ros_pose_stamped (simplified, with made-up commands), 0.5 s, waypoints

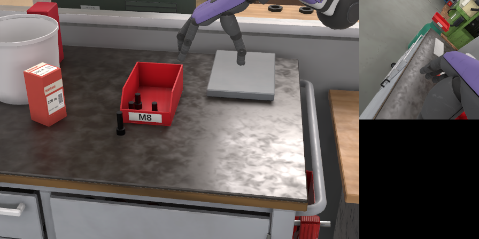R 510 424 1307, 0 0 -100, 100 0 0, 93, tips 15 -10 122, 21 103 119, 4 105 123, -13 105 119, -28 102 98. Base. Camera 416 1378 1735, 14 -85 -51, -99 -16 -1
pose: {position: {x: 0.5104, y: 0.4235, z: 1.3074}, orientation: {x: -0.707, y: -0.708, z: 0.000, w: 0.001}}
gripper: {position: 0.0931}
thumb: {thumb_x: 0.0148, thumb_y: -0.0097, thumb_z: 0.1220}
index: {index_x: 0.0213, index_y: 0.1034, index_z: 0.1191}
middle: {middle_x: 0.0039, middle_y: 0.1051, middle_z: 0.1229}
ring: {ring_x: -0.0126, ring_y: 0.1054, ring_z: 0.1195}
little: {little_x: -0.0284, little_y: 0.1015, little_z: 0.0984}
base: {forward: 0.0000, left: 0.0000, turn_left: 0.000}

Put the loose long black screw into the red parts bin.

pose: {position: {x: 0.5103, y: 0.4233, z: 1.2511}, orientation: {x: -0.707, y: -0.707, z: 0.000, w: 0.001}}
base: {forward: -0.0001, left: 0.0000, turn_left: 0.000}
